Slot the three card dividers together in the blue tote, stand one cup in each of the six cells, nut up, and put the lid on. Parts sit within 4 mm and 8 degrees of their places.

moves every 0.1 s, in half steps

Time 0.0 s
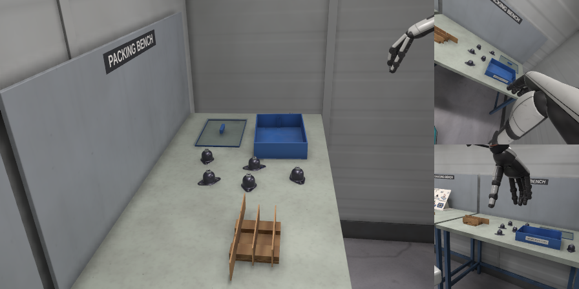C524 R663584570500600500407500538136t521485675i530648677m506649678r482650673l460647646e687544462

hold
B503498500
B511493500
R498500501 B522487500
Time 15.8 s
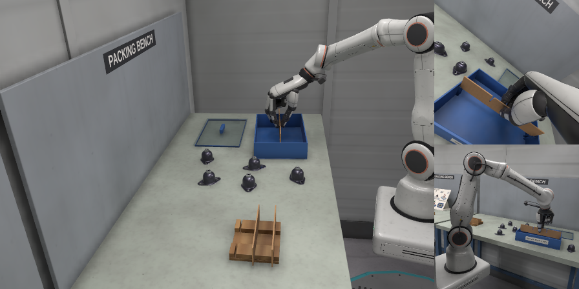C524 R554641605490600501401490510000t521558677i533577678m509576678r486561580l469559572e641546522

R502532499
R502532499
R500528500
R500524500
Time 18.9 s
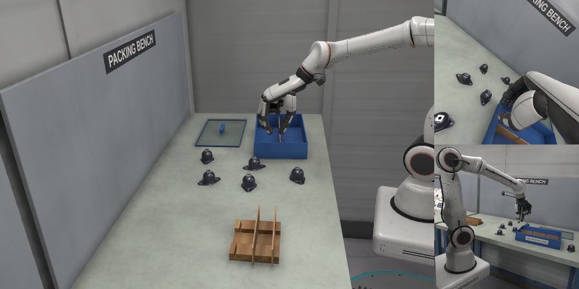C524 R543630563493600502401493512018t521547677i534586678m509586678r486557593l470556584e659545499

R475500396497502500500
R475500396499502498500
R478500397
R477500395497500500500
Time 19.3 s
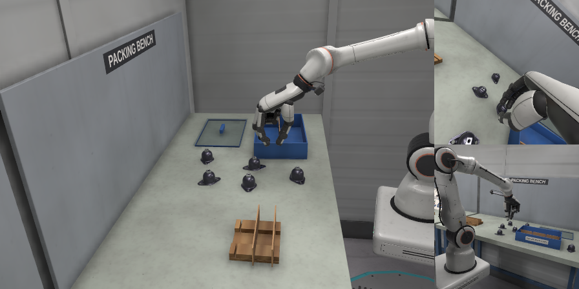C524 R538630540495600502401494513018t521547677i534586678m509586678r486557593l470556584e668547499

R477502395
R475502396497500500500
R475504396497502500500
R475504396497502500500
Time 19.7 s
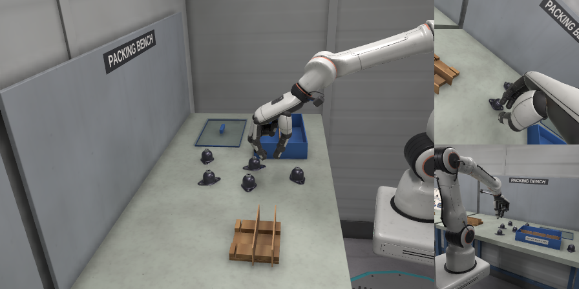C524 R532631517496600502401495514018t521547677i534586678m509586678r486557593l470556584e669547505

R475504396
R475506396496500498500
R475506396498502497500
R475506396
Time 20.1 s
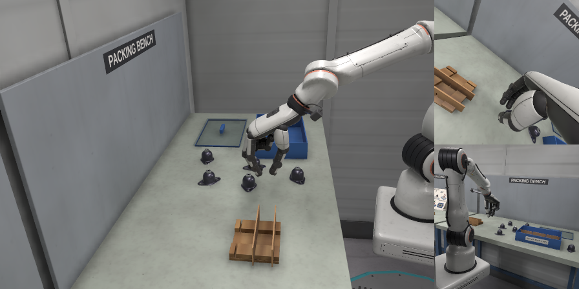C524 R527632494498600502401497515018t521547677i534586678m509586678r486557593l470556584e662545509

R475506396497500500500
R475506396
R476508398497500500500
R475508396496502498500
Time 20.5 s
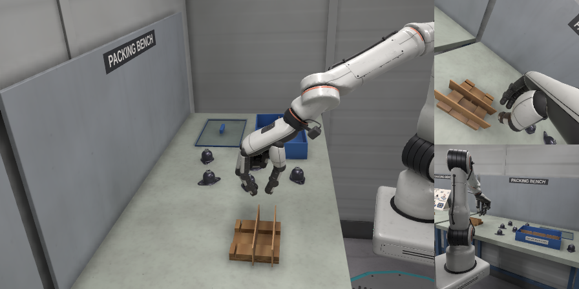C524 R521633471498600502401498515018t521547677i534586678m509586678r486557593l470556584e649544507

R475510396
R477510402
R479512406497500500500
R483512428
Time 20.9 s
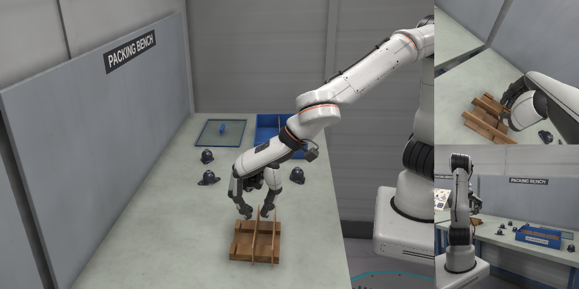C524 R516636448500600501401500517018t521547677i534586678m509586678r486557593l470556584e636546499

R489512456
R496506478
hold
hold
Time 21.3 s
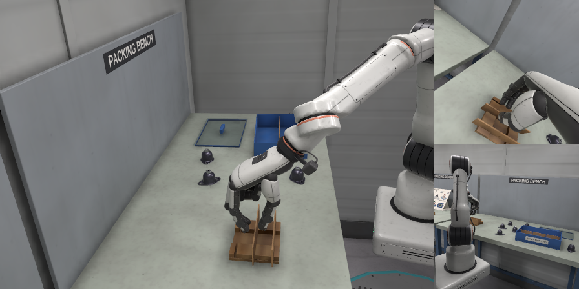C524 R514638442500600501401500516018t521547677i534586678m509586678r486557593l470556584e632547496

R502498503500500500500
hold
hold
R501508502
